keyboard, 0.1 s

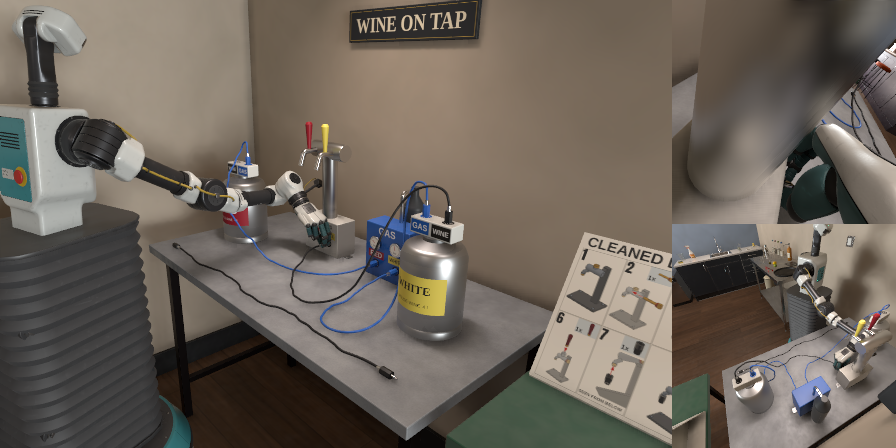R -41 570 1509, 21 98 1, 57 -11 -81, 8, tips 14 39 123, 24 62 126, 5 61 126, -11 43 56, -22 42 51. Base. Camera 1363, 0 32 95, 100 -1 0

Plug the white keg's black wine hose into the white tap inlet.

> x8
